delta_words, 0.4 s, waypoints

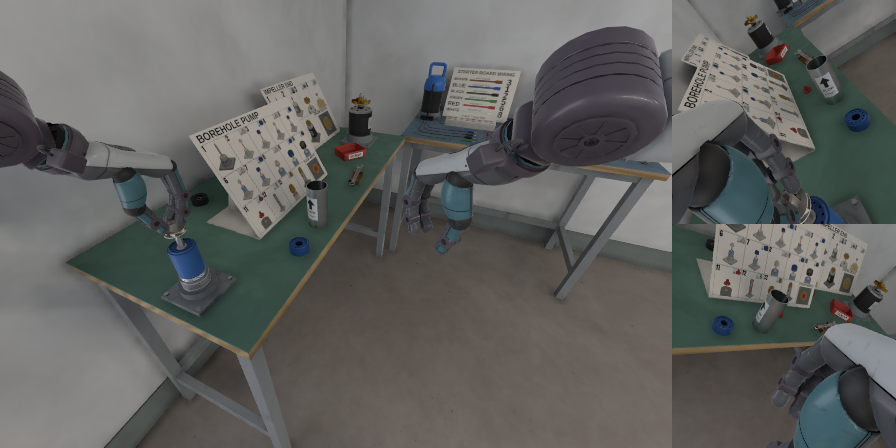R 153 282 352, -1 100 -1, -35 0 93, 34, tips 21 31 153, 34 85 155, 9 85 154. L -305 299 411, 1 100 5, -35 5 -94, 7, tips 21 -44 152, 34 -72 154, 9 -71 154. Base. Camera 493, 0 60 80, 100 0 0

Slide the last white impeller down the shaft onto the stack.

R right 0t500500500i500500500 L down 9 close 7t502489497i498508498m500503499
